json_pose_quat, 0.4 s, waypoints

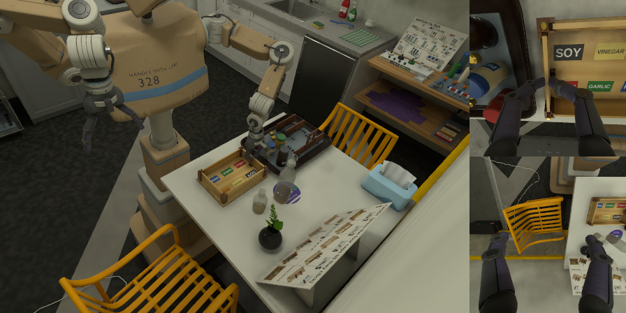R 337 -279 1406, 0 0 -100, 0 100 0, 126, tips 0 -74 146, 0 74 147. L 354 256 1012, -2 6 -100, 5 -100 -6, 0, tips 0 7 144, 0 -9 145. Base. Camera 971 -417 1947, -51 47 -72, 62 78 6
{"right": {"position": [0.337, -0.279, 1.406], "rotation": [0.002, 0.000, 1.000, 0.002], "gripper": 0.126, "thumb": [0.000, -0.074, 0.146], "index": [0.000, 0.074, 0.147]}, "left": {"position": [0.354, 0.256, 1.012], "rotation": [0.030, -0.999, -0.026, 0.007], "gripper": 0.000, "thumb": [0.000, 0.007, 0.144], "index": [0.000, -0.009, 0.145]}, "base": [0.000, 0.000, 0.000]}

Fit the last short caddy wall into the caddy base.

{"left": {"position": [0.354, 0.256, 1.011], "rotation": [0.030, -0.999, -0.026, 0.006], "gripper": 0.003, "thumb": [0.000, 0.011, 0.145], "index": [0.000, -0.012, 0.145]}}
